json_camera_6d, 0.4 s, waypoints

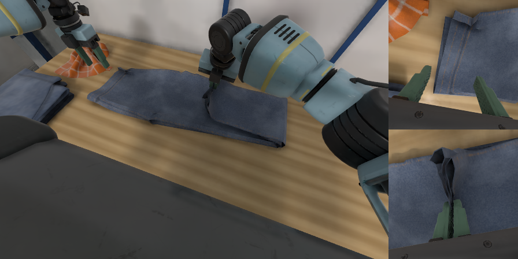R 68 -155 553, -5 27 96, 94 34 -5, 4. L -353 -241 581, 11 56 82, 93 22 -28, 70. Base. Head 20 58. Camera 1275, 0 -53 -85
{"right": {"position": [0.068, -0.155, 0.553], "rotation": [0.339, -0.900, 0.273, 0.940, 0.339, -0.049], "gripper": 0.004}, "left": {"position": [-0.353, -0.241, 0.581], "rotation": [0.341, -0.798, 0.497, 0.933, 0.224, -0.281], "gripper": 0.070}, "base": [0.000, 0.000, 0.000], "head": [0.349, 1.012]}

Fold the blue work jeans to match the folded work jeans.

{"right": {"position": [0.035, -0.144, 0.591], "rotation": [0.344, -0.901, 0.264, 0.937, 0.350, -0.027], "gripper": 0.002}, "left": {"position": [-0.353, -0.241, 0.581], "rotation": [0.341, -0.798, 0.497, 0.933, 0.223, -0.282], "gripper": 0.070}, "base": [0.000, 0.000, 0.000], "head": [0.347, 1.010]}
